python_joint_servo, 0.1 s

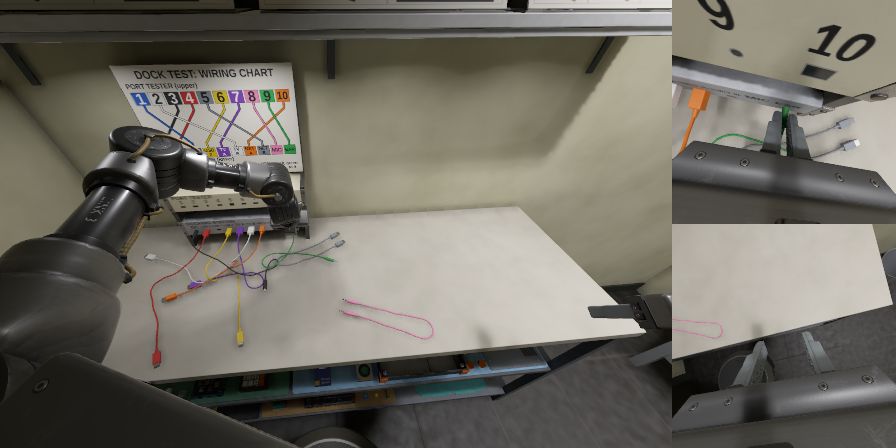R joints 127 71 -123 128 -65 -4 -55, 471 -400 245, 41 14 -90, 34 -94 1, 50. L joints 93 34 -118 92 -57 -31 -12, 649 329 91, 51 20 -84, 37 -93 0, 8. Torso joints 815. Base. Camera 127 23 656, 70 21 -68, 29 -96 0
right.servo_j([2.220, 1.244, -2.140, 2.233, -1.127, -0.075, -0.961])
right.gripper.move(0.050)
left.servo_j([1.629, 0.597, -2.068, 1.609, -0.991, -0.536, -0.216])
left.gripper.move(0.008)
torso.move(0.815)
base.move(0.000, 0.000, 0.000)

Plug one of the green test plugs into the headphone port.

right.servo_j([2.215, 1.235, -2.141, 2.226, -1.122, -0.074, -0.961])
left.servo_j([1.624, 0.596, -2.070, 1.590, -0.972, -0.545, -0.233])
left.gripper.move(0.000)
